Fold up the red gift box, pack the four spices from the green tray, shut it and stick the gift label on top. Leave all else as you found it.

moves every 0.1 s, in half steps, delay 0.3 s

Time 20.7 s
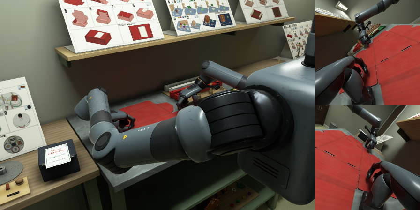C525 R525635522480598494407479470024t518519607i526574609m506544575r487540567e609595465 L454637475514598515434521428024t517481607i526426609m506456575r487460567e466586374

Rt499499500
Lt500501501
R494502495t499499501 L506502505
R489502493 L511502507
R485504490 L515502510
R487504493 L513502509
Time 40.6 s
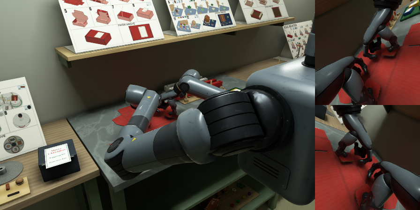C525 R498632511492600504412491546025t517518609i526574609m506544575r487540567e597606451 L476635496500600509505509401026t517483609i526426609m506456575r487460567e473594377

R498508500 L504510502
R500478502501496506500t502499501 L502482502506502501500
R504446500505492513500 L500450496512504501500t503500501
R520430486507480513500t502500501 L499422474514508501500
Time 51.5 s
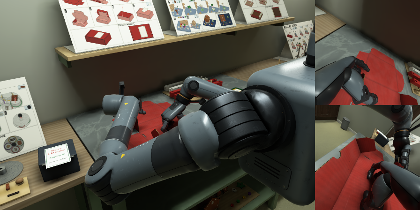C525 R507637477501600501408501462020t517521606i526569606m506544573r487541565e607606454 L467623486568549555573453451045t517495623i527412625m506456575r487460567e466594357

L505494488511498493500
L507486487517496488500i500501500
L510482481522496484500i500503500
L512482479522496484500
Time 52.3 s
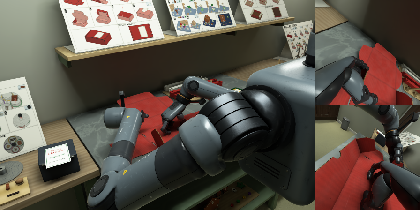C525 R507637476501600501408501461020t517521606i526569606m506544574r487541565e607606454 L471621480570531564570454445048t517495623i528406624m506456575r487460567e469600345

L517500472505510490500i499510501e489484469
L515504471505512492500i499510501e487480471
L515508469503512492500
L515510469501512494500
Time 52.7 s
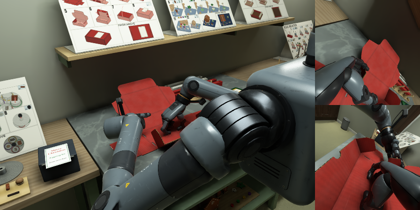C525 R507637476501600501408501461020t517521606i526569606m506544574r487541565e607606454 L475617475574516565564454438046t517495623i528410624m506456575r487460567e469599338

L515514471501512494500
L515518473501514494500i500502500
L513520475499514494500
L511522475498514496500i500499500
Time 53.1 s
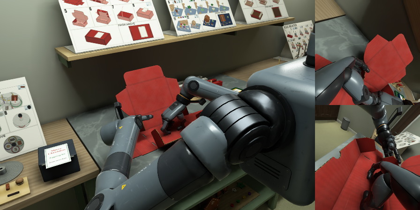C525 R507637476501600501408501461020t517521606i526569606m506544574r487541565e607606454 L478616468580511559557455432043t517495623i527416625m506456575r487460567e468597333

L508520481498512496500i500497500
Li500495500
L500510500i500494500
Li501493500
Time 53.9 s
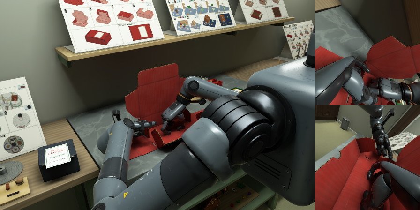C525 R507637476501600501408501462019t517521606i526569606m506544574r487541565e607606454 L481619461586507551548454425042t517495623i527417625m506456575r487460567e469598330

R512450497498500504500t500496501i500505502m500500501 Li501492499
R527420487495498514500i500503500 Li501490499
R551410477490498523500i500502500r500500501 Li501489499
R569410471485498531500 Li501489498
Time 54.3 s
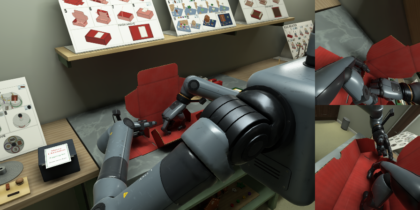C525 R508631476500600500408500462024t517518607i526574609m506544574r487540566e608606455 L481619462586507551548454425042t517495623i527416626m506456575r487460567e469598330

R583432470483496532500 Li501489498
R591464473483496530500e584538440
R582496480487496525500e573536435 Li501489499
R562524488490498517500
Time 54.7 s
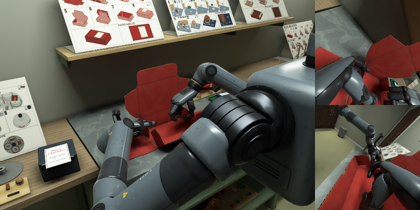C525 R522613469479597492411478461027t517517607i527576609m506544575r487540567e623611451 L482618462586507550548455425044t517495623i527414625m506456575r487460567e469598330

R530534501493498509500
R498528518
R481516530
R477504532
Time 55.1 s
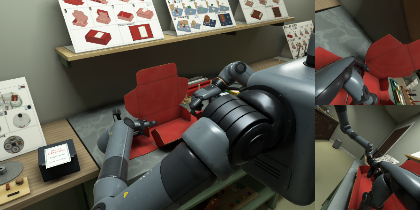C525 R535615465466593485416463461027t517517607i527576609m506544575r487540567e635617439 L482618462586507550548455425045t517495623i527412625m506456575r487460567e469598330

R477502532
R476506534
R476510534t499499501
R477514532t499498501
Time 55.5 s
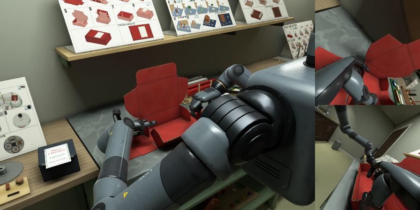C525 R532616471466593484416462461026t518517607i527576609m506544575r487540567e631615443 L482618461586507550548455425045t517495623i527412625m506456575r487460567e469598330

R477518532 L496520502502500502500
R477522532t499497501 L494526501515498512500
R481520524 L494532499522498516500i501492498
R491516513t499497501 L494534499524498517500
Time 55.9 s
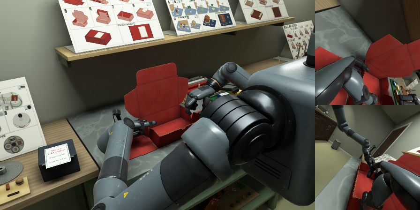C525 R527616477466593485416463461025t518518607i527576609m506544575r487540567e626613447 L482618461586507550548456424045t517495623i527412625m506456575r487460567e470599330

R495514506 L496534502524500517500
Rt498497501 L494534503523500514500
L493532505517500512500
L494530503509500509500
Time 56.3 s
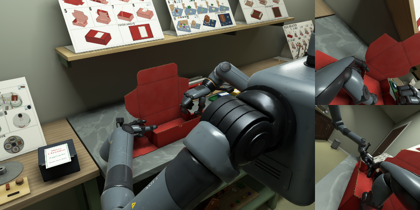C525 R525617480466593485416463461026t518517607i527576609m506544575r487540567e624612448 L482621461584508553553479418045t517495623i527411624m506456575r487460567e478608330

Rt498497501 L494530503504500504500t494499500i500496500
Lt492499500
Rt499496501 L496528504i500500501
Lt490498500i500502501
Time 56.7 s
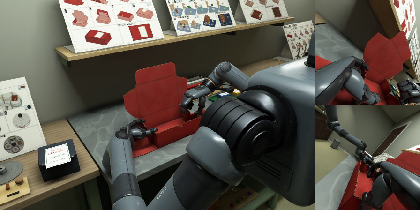C525 R525617480466593485416463461026t517517608i527576609m506544575r487540567e624612448 L482623461584508554554496416048t524496623i528407624m506456575r487460567e484613331

Lt492493500i499509501m500500499r500500499
Lt493487500i499515500m500500497r500500497
Lt493480499i498520499
Li499516499m500500497r500500497
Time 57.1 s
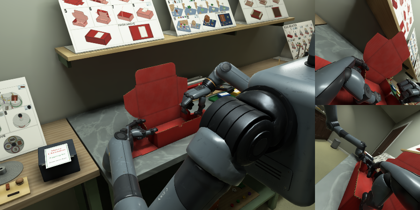C525 R525617480466593485416463461027t517517608i527576609m506544575r487540567e624612448 L482623461584508554554496416047t525496624i528409625m506456575r487460567e484613331

Rt499500500i500498500 Lt491490499i499510499m500500497r500500497
Rr500500499 Lt491499500i500501500m500500497r500500497
Rt500503500i500496499m500500498r500500497 Lt491504500i500497500m500500497r500500497
Rt500505499i500494498m500500497 Lt491505500i500496500m500500497r500500497
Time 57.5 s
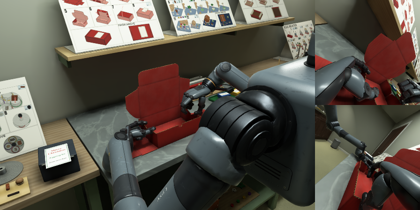C525 R525617480466593485416463461027t518517608i527576609m506544575r487540567e624612449 L481623462584508554554495416023t526480623i526426625m506456571r487460564e484613332

Rt499501500i500501500m500500501r500500501 Lt491505500i500495500r500499498
Rm500500502 Lt491506500i500495500m500500499r500499500
R495506506 Lt491506500i500494500m500500502r500499502
R499486514498500498500t499498502 Lm500500503r500500503
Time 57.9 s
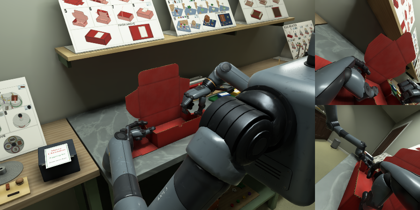C525 R525618481466593485416463461021t518520607i526571608m506544573r487540564e625612448 L481623462584508554554495416025t526482623i526425625m506456567r487460560e484613332

R507468527500502496500t499498502 Lt491506500m500500504r500500503
R533468548505506490500t500499501 Lt491506500
R558482564506508484500 Lt491506500i500494501m500500502r500500502
R569502575506508482500 Lm500500502
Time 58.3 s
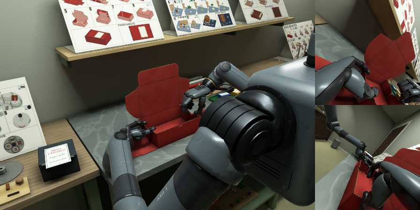C525 R526615482467593485415464461024t517519608i526574609m506544575r487540567e624611451 L481623462584508554554495416027t526483624i526424624m506456569r487459562e484613332

R570524579506508482500 Lr500501502
R563552575506508484500
R552566564505508488500 Lm500500501
R543566553503506490500 Lt491506500
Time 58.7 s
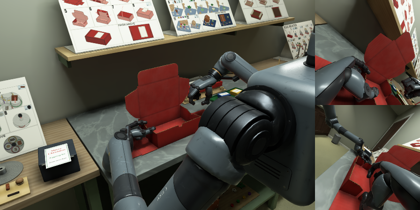C525 R539613496477597491410475465025t517518608i527574609m506544575r487540567e630605456 L481623462584508554554496416028t526484624i526422625m506456572r487459564e484613332

R532556541503504490500
R519550530
R512546521502502496500
R505538511
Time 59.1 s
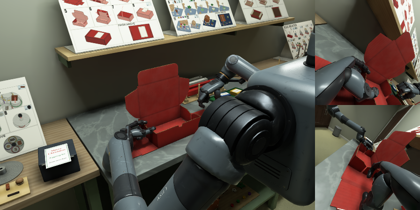C525 R552627509485599495406484469025t517518608i527574609m506544575r487540567e634604456 L481623462584508554554496416029t526484624i526422625m506456573r487460565e484613332

R500532504
hold
R496508502
hold
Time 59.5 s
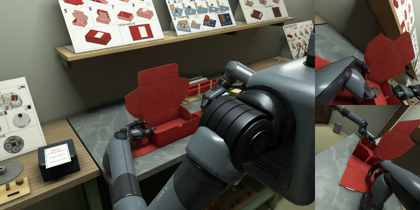C525 R554634512486599496406485470025t517518608i527574609m506544575r487540567e634605455 L481623462584508554554496416029t526484624i526422625m506456573r487460565e484613332

hold
R494504499498500502500t500500499
R490504497497500506500
R486504495
R484502494
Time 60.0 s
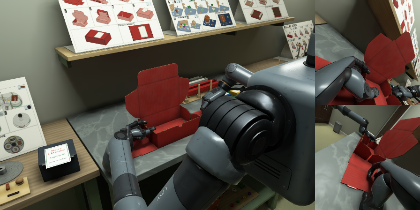C525 R554635512486599496406486470025t517518608i527574609m506544575r487540567e634605455 L481623462584508554554496416029t526484624i526422625m506456573r487460565e484613332

Rt500501500
R490504497
R488504497t501503500
L494524497
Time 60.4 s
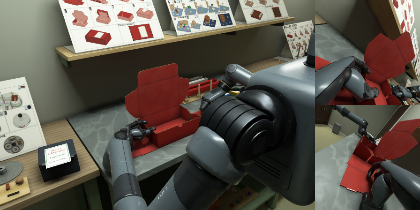C525 R552635511484599495406483470026t517517608i527574609m506544575r487540567e633606454 L482623462584508554554496416029t526484624i526422625m506456573r487460565e484613332

hold
R490500499t501504499
R490496499
R490490499t502505498
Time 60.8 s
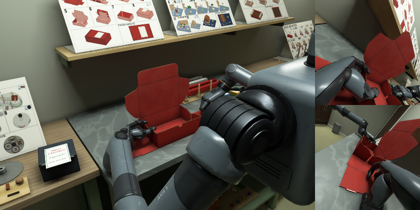C525 R552635511484599495406483470026t516516608i527574609m506544575r487540567e633606454 L481623462584508554554496416029t526485624i526422625m506456573r487460565e484613332

R490484497t502506498
R488480497
R486478495
R483474492t502507498 L496524498
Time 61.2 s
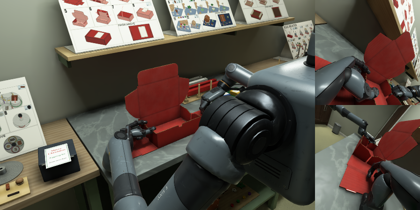C525 R552633511484599495406483470027t517516608i527574609m506544575r487540567e633605455 L481623462584508554554496416029t526485624i526422625m506456573r487460565e484613332

R479472492
R473470487t503507498
R469470485t503507498
R469476485
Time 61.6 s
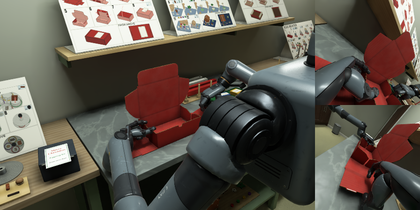C525 R551628510484599495406483470026t516517608i527574609m506544575r487540567e633604456 L481623462584508554554496416029t526485624i526421625m506456573r487460565e484613332

R473486485t502506499
R481496492
R488502497 L498524500
Rt501503501
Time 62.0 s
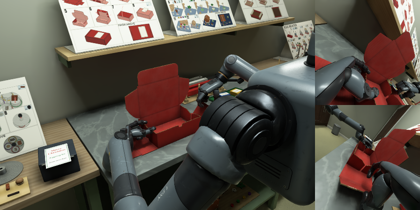C525 R547622507484599495406483470023t518520606i527574609m506544575r487540567e631603457 L481623462584508554554496416029t526485624i526421625m506456573r487460565e484613332

hold
Rt500501502
R496506502t500500502
R509506511t500500502e500504496
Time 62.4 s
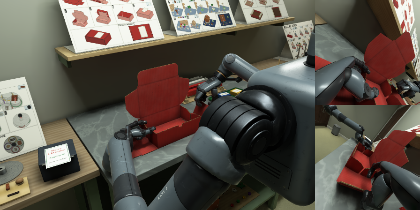C525 R546621506484599495406483470021t518522605i527574609m506544575r487540567e631603457 L481623462584508554554496416029t526485624i526421625m506456573r487460565e484613332

R524510521t500499502
R533524527t500498501
R535542528t499497500
R522554520
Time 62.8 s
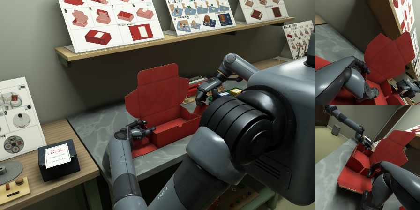C525 R547621507484599495406483470021t518521607i527574609m506544575r487540567e632604457 L481623462584508554554496416030t526485624i526421625m506456573r487460565e484613332

R505556509
R486544497500500500500
R475526487
R468508483
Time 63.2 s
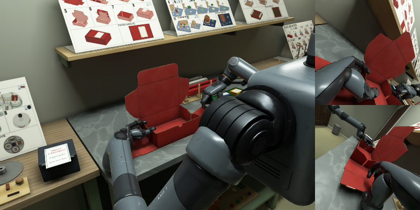C525 R554630512483598495406483470024t517519608i527574609m506544575r487540567e633605455 L481623462584508554554496416030t526485624i526421625m506456573r487460565e484613332

R466492480
R466472482
R468454483
R466442482
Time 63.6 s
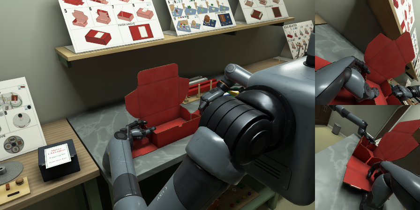C525 R549634509483598495406482470024t517518608i527574609m506544575r487540567e631607454 L481623462584508554554496416030t526485624i526421625m506456573r487460565e484613332

R464440480
R458442478
R454446475
R450452473t501501499
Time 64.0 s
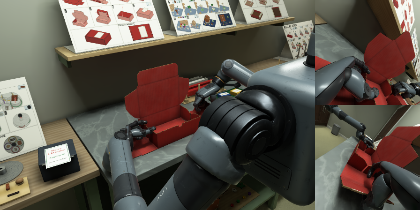C525 R542623504483598495406483470025t517518608i527574609m506544575r487540567e629605456 L481623462584508554554496416030t526485624i526421625m506456573r487460565e484613332

R448460473
R447468471500500498500t501502499
R447478469500500496500
R447488471500500496500
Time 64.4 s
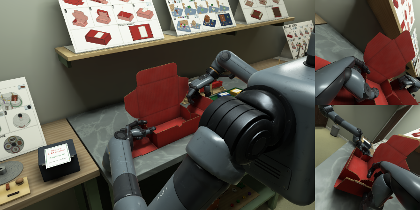C525 R533612498484599495406483470025t517517608i527574609m506544575r487540567e623603459 L481623462584508554554496416030t525485624i526421625m506456573r487460565e484613332

R447498471500500496500t501503499
R449510471501502494500
R449520471501502494500
R448532473501500494500 L496526498498500500500
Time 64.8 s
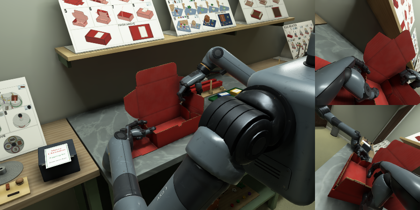C525 R522607491487599496406487469028t516515609i527574609m506544575r487541568e616601461 L481623462584508554554496416030t525485624i526421625m506456573r487460565e484613332

R452542475501500492500t503509496r500498498
R460560478501502492500t504512495r500496496 L498526498
R466576482499504494500t505514494 L496526500
R477584494496506496500t505513494
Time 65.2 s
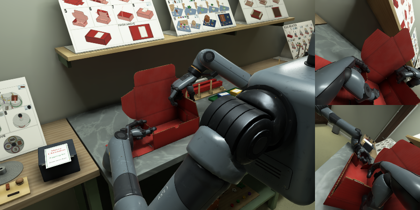C525 R514610486494600500406494468033t514510610i527574609m506544575r487543571e610599461 L482623462584508554554496416035t525487624i527415625m506456573r487460565e484613332

R492546501498504498500r500500499
R505498507500502502500r500501501 L502524500
R511452511497502508500t500500501
R526418523495498514500t500498502r500501501
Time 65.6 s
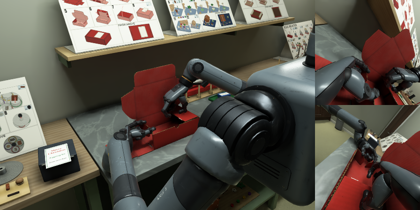C525 R509621483500600500405500468020t519523604i527574609m506544575r487539566e607602459 L481623462584508554555496416033t526487624i527418625m506456573r487460565e484613331

R545408533492494521500t499497502e527494509
R572428545487494529500
R593456554485496533500t499498501
R603472559484496537500t498496502
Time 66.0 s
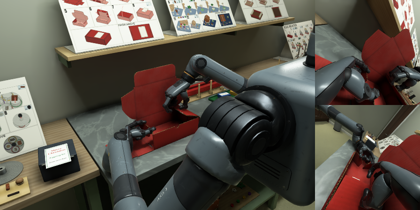C525 R513609485493600498406492468019t519524605i527574609m506544575r487540567e611600461 L481623462584508554555496416034t526487624i527418625m506456573r487460565e484613332

R604478561484496539500
R602480563484498541500
R589480559484500539500
R552488539487500525500
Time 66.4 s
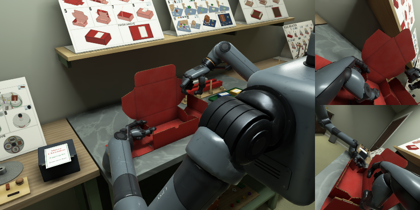C525 R533598495467594488412465467022t518520607i527574609m506544575r487540567e625604457 L481623462584508554554496416034t526488624i527418625m506456573r487460565e484613332

R517496516
L498524498
R496502504
hold
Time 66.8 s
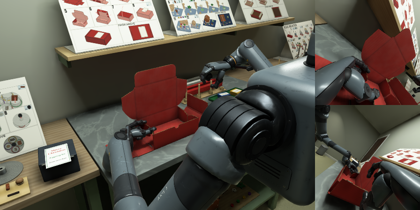C525 R548594504447582480423443471024t517519607i527574609m506544575r487540567e629606455 L481623462584508554554496416035t526488624i527418625m506456573r487460565e484613332

hold
hold
hold
Rt500498503i500501503m500500503
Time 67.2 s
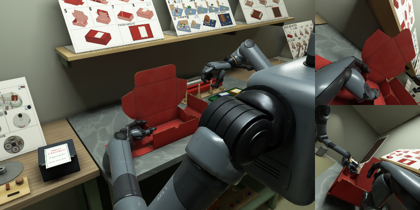C525 R548594504447583480423444471024t517519607i527574609m506544575r487540567e629606455 L481623462584508554554496416034t526488624i527418625m506456573r487460565e484613332

Rt500491511i501512513m500502518
Rt500480515i502527515m500522540
Rt500477512i502529509m500547545
Rt500478504i501515502m500559530
Ri500503500m500544510
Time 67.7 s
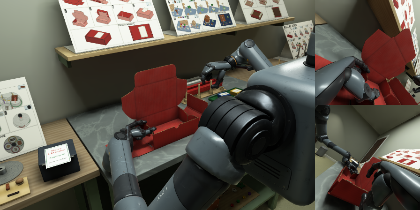C525 R548594504447583480423444470041t517510618i527588622m506546595r487540567e629606455 L481623462584508554554496416034t526488624i527418625m506456573r487460565e484613332

Ri500499501m500520501
Rm500508500
Ri500502499m500503500
Rt500499500
